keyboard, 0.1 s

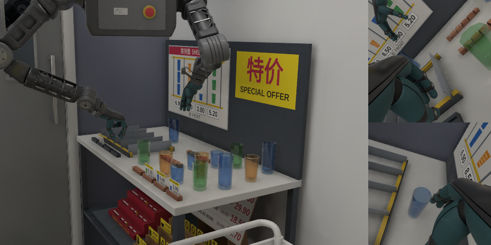R 11 330 1901, -16 97 -18, -24 14 96, 96, tips 15 -12 123, 21 106 124, 4 106 125, -13 107 122. L -280 419 1711, 3 96 28, -85 17 -50, 15, tips 15 -32 124, 24 -62 126, 6 -61 125, -10 -40 66. Base. Camera 519, 0 20 98, 100 -1 0

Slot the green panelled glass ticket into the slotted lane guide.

L> d12 r1 s21 k1 l1
